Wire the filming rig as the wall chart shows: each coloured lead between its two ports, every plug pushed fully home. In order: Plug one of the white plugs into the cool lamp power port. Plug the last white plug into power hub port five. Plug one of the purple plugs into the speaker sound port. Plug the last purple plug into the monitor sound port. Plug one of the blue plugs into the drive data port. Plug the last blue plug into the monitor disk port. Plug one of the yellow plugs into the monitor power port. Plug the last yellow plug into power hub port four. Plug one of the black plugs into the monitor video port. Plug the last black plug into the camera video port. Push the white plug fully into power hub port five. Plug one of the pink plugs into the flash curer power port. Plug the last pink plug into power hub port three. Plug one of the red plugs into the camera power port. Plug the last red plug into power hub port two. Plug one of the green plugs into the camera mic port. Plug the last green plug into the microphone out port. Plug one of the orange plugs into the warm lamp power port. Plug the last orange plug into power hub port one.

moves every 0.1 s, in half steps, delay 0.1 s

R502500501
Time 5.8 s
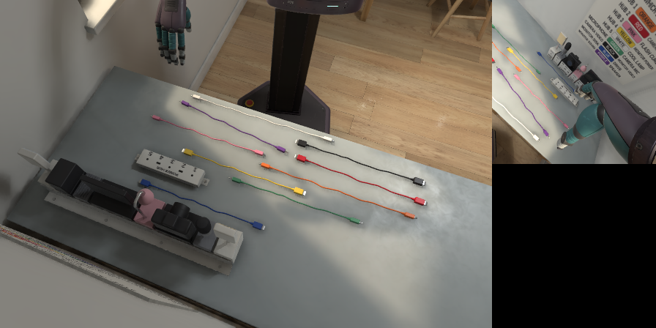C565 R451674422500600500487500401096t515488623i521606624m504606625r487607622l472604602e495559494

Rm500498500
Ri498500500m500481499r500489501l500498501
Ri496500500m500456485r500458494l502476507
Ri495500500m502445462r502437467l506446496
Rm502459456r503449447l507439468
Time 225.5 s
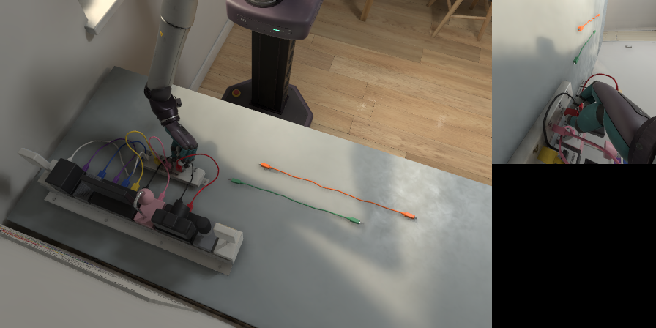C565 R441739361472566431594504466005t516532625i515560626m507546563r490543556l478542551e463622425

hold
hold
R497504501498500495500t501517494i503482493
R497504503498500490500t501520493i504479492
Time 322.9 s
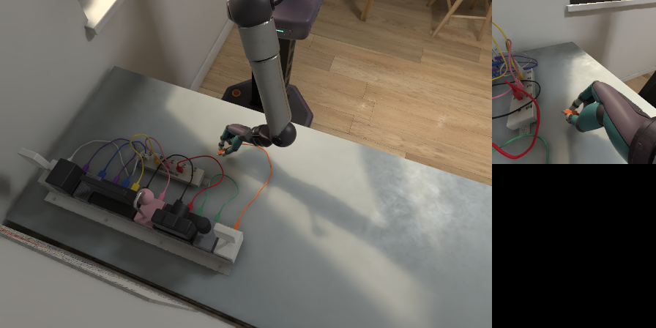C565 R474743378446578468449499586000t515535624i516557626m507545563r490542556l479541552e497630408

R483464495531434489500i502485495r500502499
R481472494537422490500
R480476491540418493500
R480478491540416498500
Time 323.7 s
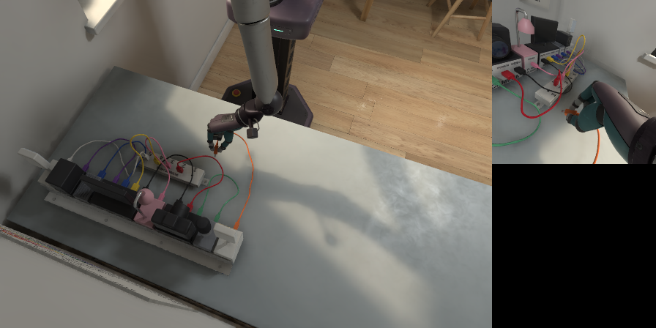C565 R469734374478594472402481511000t516536624i516557626m507545563r490543555l478542551e492612418

R483478488535414515500
R485478489533416519500t502516495i504482493
R487478490532416522500t502519493i504479491
R487478490528416525500t502522492i504476489
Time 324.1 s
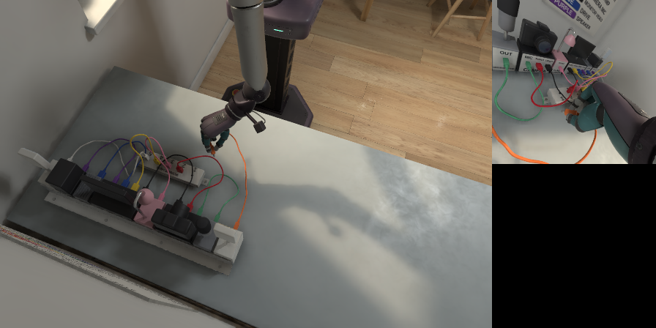C565 R467731372481597483413475458000t516536624i518557627m507545563r490543555l478542551e491606423

R486478492527414527500t503525490i502474488
R486480492525414528500t504528488i504472486
R484482491521414531500t504529487i505472486
R482488490519414532500
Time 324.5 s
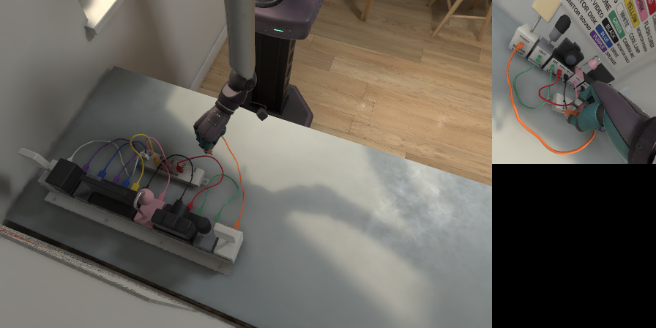C565 R464727370473595487449474418000t515536624i516556626m507545563r490543555l478542551e490601427

R482494490516414533500
R482500490514414534500
R481502489510414537500e427512523
R481504489506414537500t503529488i506470485
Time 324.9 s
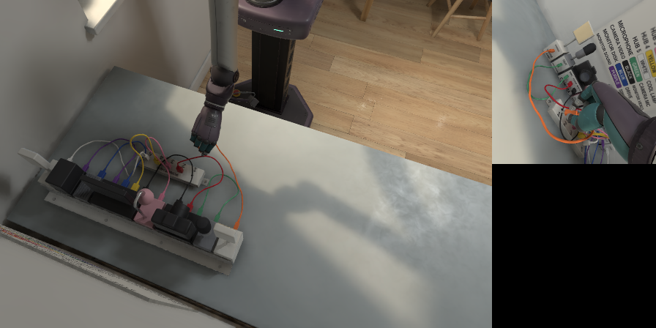C565 R461726368462590480501479402000t515536624i516556626m507545563r490543555l478542551e482600431

R479502489501416538500
R478502490497416538500
R478502490494414539500
R478502490489414536500
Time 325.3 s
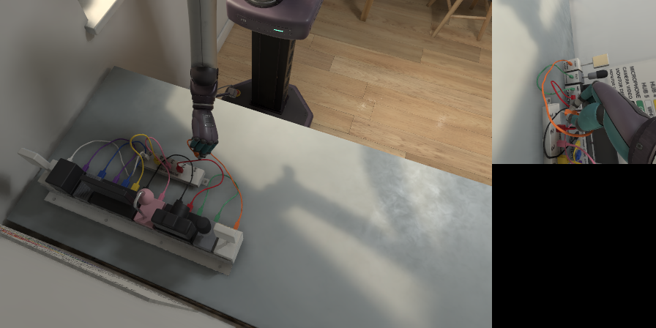C565 R457727365456581461551487415000t515536624i516556626m507545563r490543555l478542551e470603435

R478506490487416536500
R476510490485422530500
R478518486485436524500
R479530478489456515500
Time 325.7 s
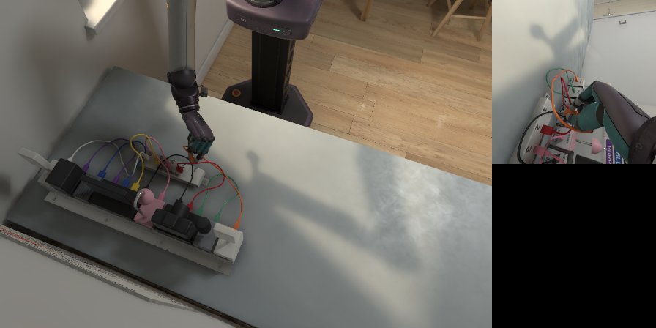C565 R453727362465568436586497450000t515536625i516556626m507545563r490543555l478542551e460608438

R484540476494476508500
R491544476t502522491i504476490
R496538485t502514495i503484494m500501499
R497528492t501514495
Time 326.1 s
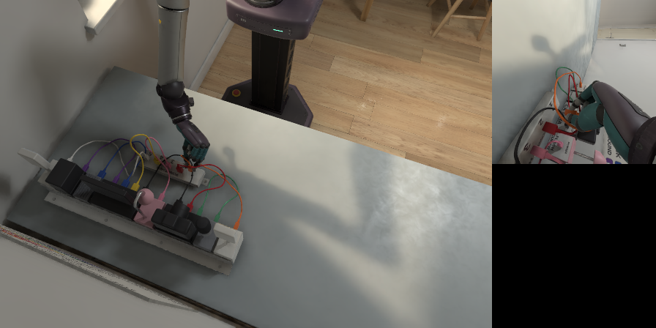C565 R451734358472564429593500463000t515536624i517557626m507545563r490543555l478542551e456616434

R498518499
hold
hold
hold
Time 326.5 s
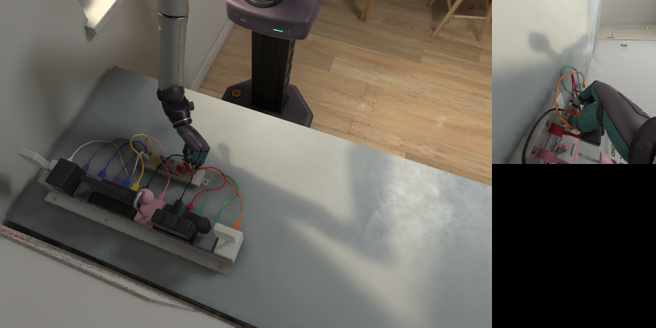C565 R451737357472564429593500463001t515535624i517556626m507546562r490543555l478542551e454620433

hold
hold
hold
R502498501
hold
hold
R502500501
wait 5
R497496503500498491500
R491494505498498484500
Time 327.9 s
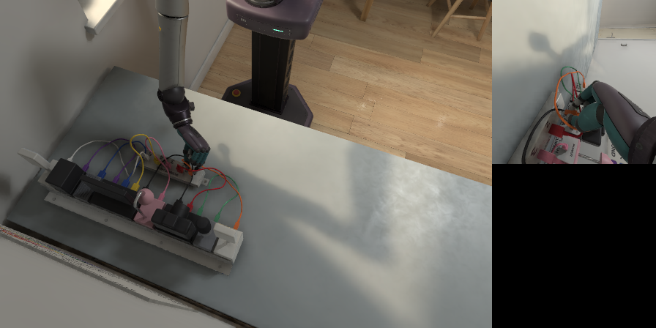C565 R451737357472564429593500463001t515535624i517556626m507546562r490543555l478542551e454620432

R489496506498500480500
R491500507499500482500
R498506504499500487500
R506508501
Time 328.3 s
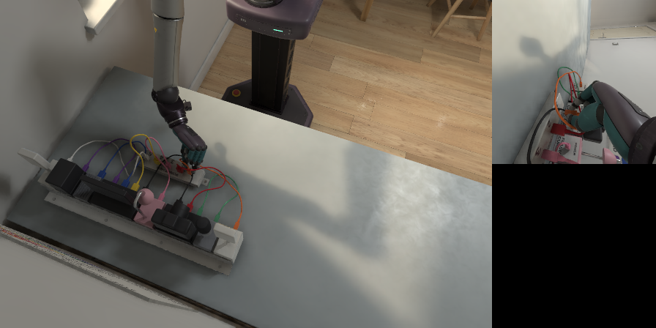C565 R450737358479566428592490463001t514535624i517556626m507546562r490543555l478542551e452622434

R523506497499500497500
R535502495
R542500494
R542498494
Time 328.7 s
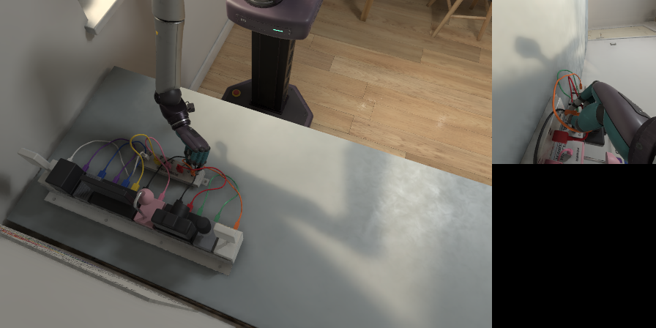C565 R453738357480567428592488463001t515535624i517556626m507546562r490543555l478542551e452624433

R532498496
R518498499
R492496503
R471494507
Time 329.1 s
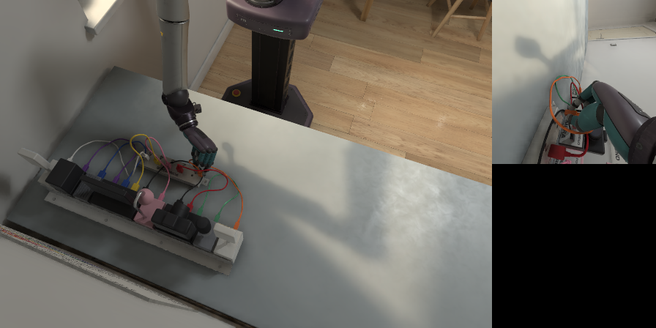C565 R458738356480567428592488463001t514535624i517556626m507546562r490543555l478542551e453623432

R457494508
R457496508
R471498507
hold
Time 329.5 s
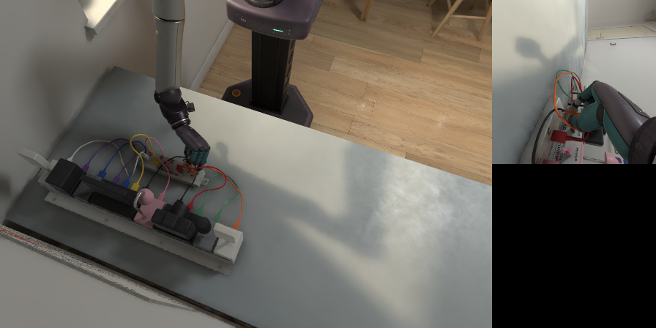C565 R452738357480567428592488464001t514535624i517556626m507546562r490543555l478542551e452623433

hold
hold
hold
hold
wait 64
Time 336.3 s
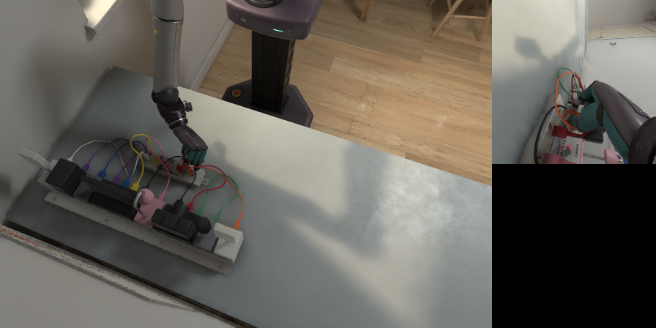C565 R451738357480567428592488463001t514535624i517556626m507546562r490543555l478542551e451623433

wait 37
R502502501496500498500
R502504501493500497500
R502506501
R501506503
R502506501
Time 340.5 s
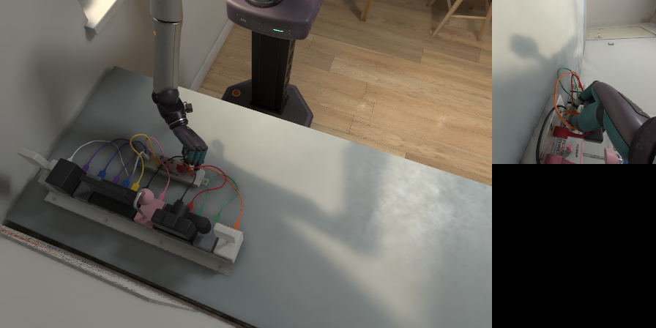C565 R451738357481565426592486464001t514535624i517556626m507546562r490543555l478542551e450625433

R500506500
hold
hold
Rt503518494i503481492m500500501
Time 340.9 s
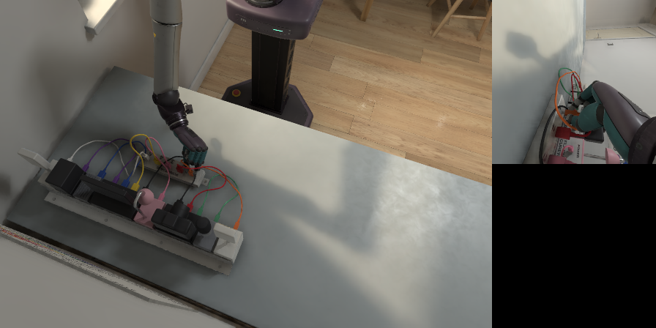C565 R451739357481564426592485464001t514535624i517556626m507546562r490543555l478542551e450626433

Rt503521493i503478491
Rt503523491i502476489
Rt504526490i501473487
Rt505528488i503470485
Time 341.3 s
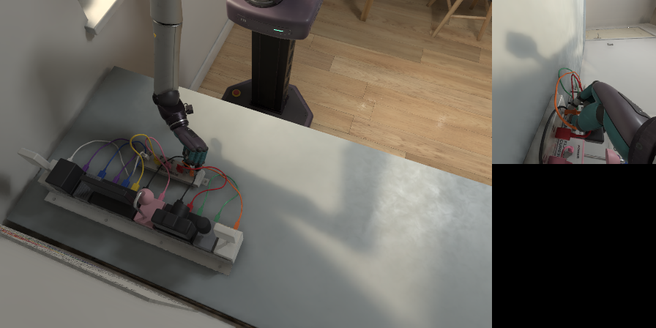C565 R451739357481564426592485464000t513536624i519556626m507546563r490543555l478542551e450626433

Rt504520493i502478491m500500499
Rt503515495i502484494
R501500503
R500502504494500499500t503517494i501481492
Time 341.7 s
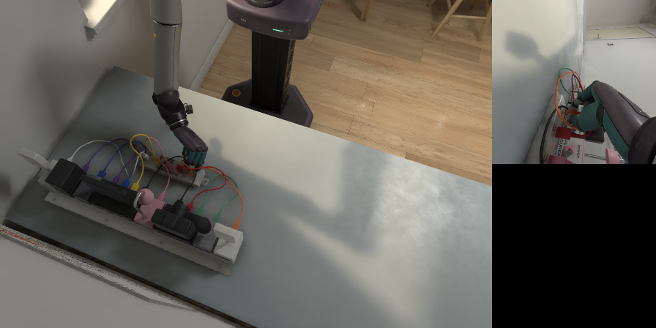C565 R451739357481565426592485464000t513536624i518556627m507546562r490543555l478542551e450626433

R499502506488500497500t503515495i503484494
R495506507486500487500
R493508506486500481500t503517495i503482494
R491512505490500478500t504519494i504479492m500500501
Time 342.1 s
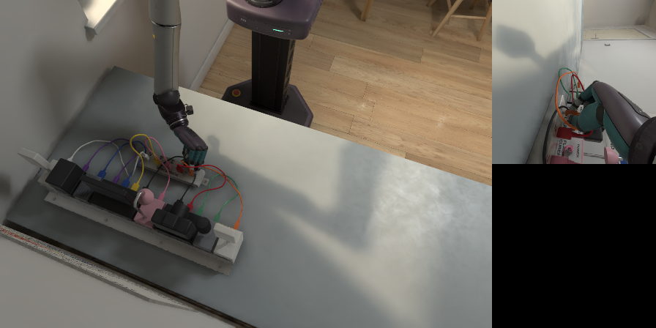C565 R451740358483561423592481465001t513535624i516556626m507546562r490543555l478542551e447629434

R491514505492500479500t504522492i504476490
R492516503t505525490i505473488
R497518503t506527489i506470486
R500520500503500503500t507529488i506467484
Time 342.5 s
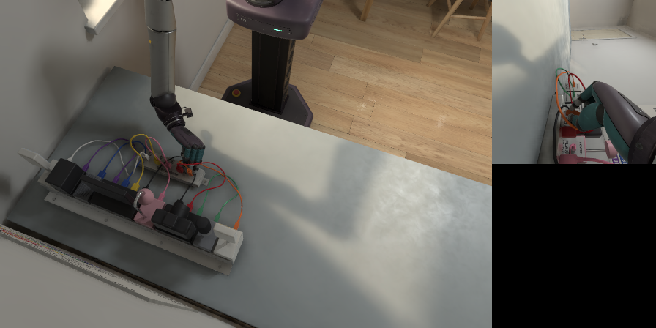C565 R450741358490558419589469466000t511537624i516557627m507546563r490543555l478542551e443635436

R500516500506502511500t508528488
R500514500506502511500
hold
R497508501503500503500
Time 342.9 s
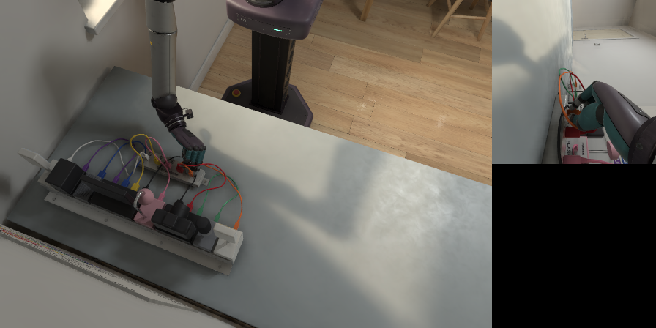C565 R450742358488559420590472466000t510539624i516558627m507546563r490543555l478542551e444635435

hold
hold
R497508501503500503500
R498506499504500506500t507519492i504475489m500500502r500499502l500499501
R500506500505500509500t506504498i501493496m500498506r500498506l501498505
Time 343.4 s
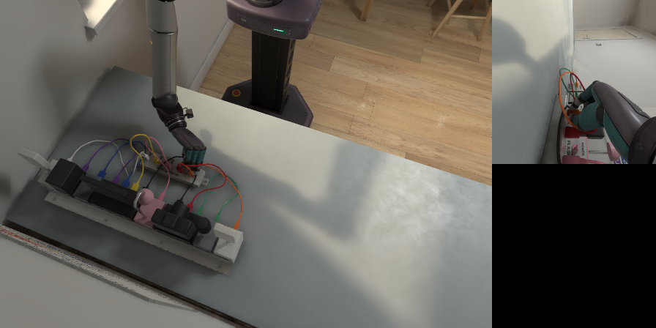C565 R450742358487559420590473466000t509539624i516558627m507546563r490543555l478542551e444635434

R502504501506502511500t506494501i499505499m500499508r500497509l500499506
R504502500508502512500t505492501i498505498l501498507
R506498502507500514500t505492501i499504499m500500502r500499505
R508494506508500517500t504492501i499503499m499500502
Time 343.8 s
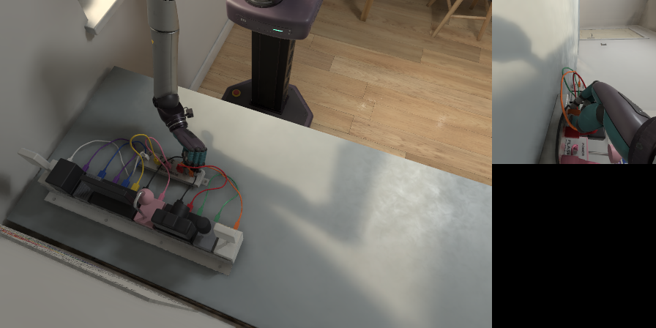C565 R450743358483561422591479464002t512535624i515561626m507544571r490540564l478540557e446632434

R512492514510500517500t504494501l500500501
R515488526513500521500t504495501i500500501m500500502
R518480538513500521500
R524466556510500517500t502499500m500499501e521436522
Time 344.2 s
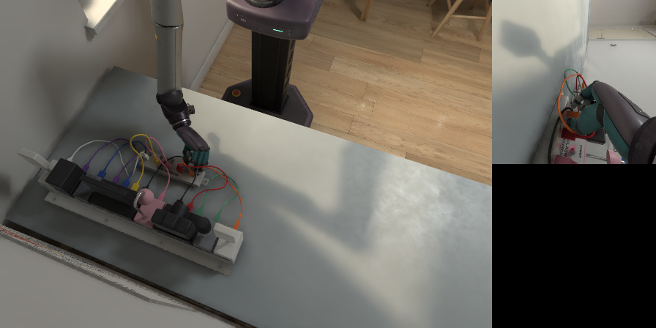C565 R451742360477563426593491464011t516528624i515564625m506544573r490540566l479539559e450627433

R529454574t501500500e515432535
R537452596502500505500t500501500m500500501
R543456608t499502500m500500501
R540468600t498503500
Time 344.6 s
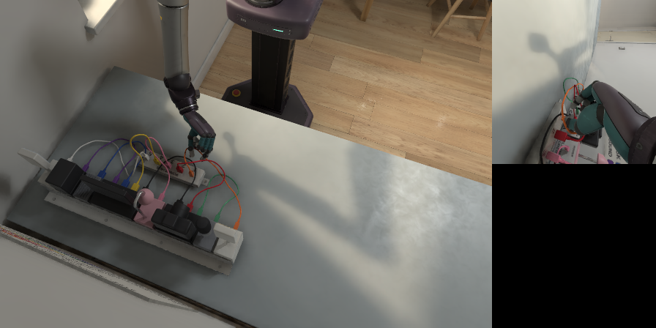C565 R456736371472564429593499463011t518528625i515563626m506544574r490540566l479539559e453615438

R531478579
R519488547
Rt499501500
hold
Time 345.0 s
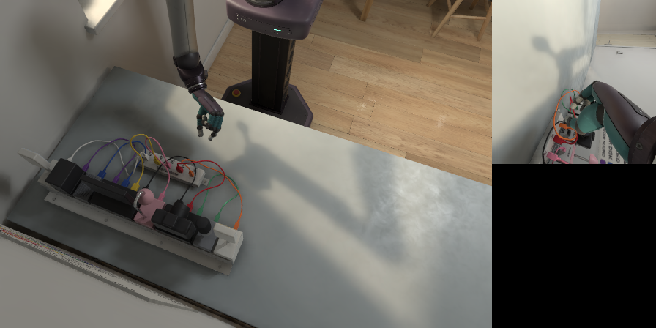C565 R461731385472564429593500463008t516530625i515563626m506544574r490540566l479539559e454609443

hold
R506480511t500495500i500505500
R509456524t500483500i500517500
R517420540t500479500i500520500
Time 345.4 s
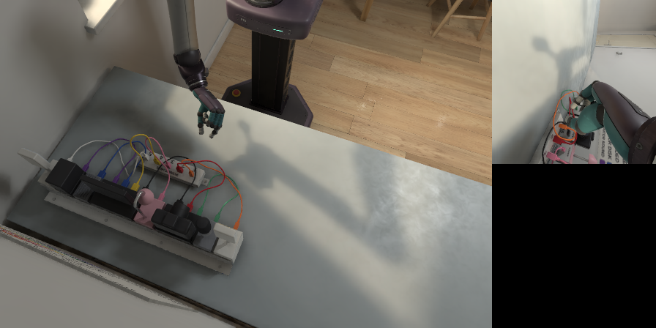C565 R462730387472564429593500463011t515529625i515566626m506544574r490540566l479539559e454608444

R525394552
R539386556i500507499
R551394555
R562410549
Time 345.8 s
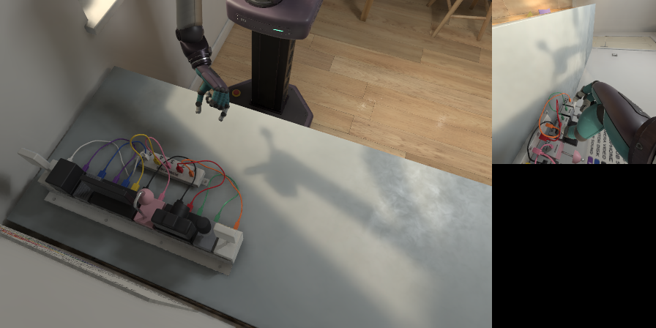C565 R467713395472564428593500463039t515510625i515584626m506544574r490540566l479539559e464593454

R571420544
R573426543
R572428540
R559440534
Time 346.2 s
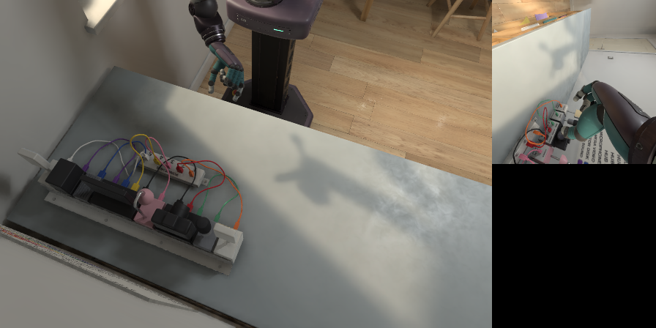C565 R478699402472564429593500463040t515509625i515584625m506544574r490540566l479539559e480581466

R545456526
R526476516
R512488507
hold
